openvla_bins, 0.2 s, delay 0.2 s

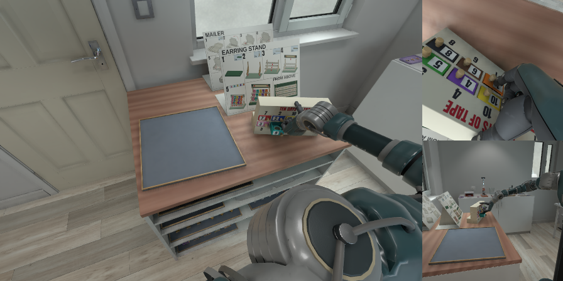R 328 -97 746, 4 -60 80, -1 80 60, 61, tips 15 -5 125, 16 98 126, 6 43 74, -10 40 66, -21 39 59. Base. Head -50 48. Camera 1422, 0 -67 -74

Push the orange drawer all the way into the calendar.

128 128 128 128 128 128 130 128 128 128 128 129 128 128 128 128 128 128 128 128 128 128 128 128 128 128 128
